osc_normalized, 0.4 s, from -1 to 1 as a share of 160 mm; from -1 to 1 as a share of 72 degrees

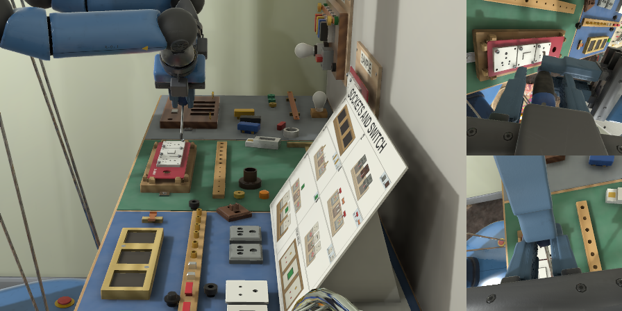R 389 21 128, 0 67 -75, 100 0 -1, 20. L 390 47 146, 0 -71 -70, 0 -70 71, 44. Base. Camera 487 -1382 510, 0 94 -34, 100 0 1

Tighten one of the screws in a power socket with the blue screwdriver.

[0.000, 0.000, 0.000, 0.000, 0.000, 0.000, 0.84, -0.001, -0.008, -0.008, 0.000, 0.000, 0.000, 0.92, 0.000, 0.000, 0.000]
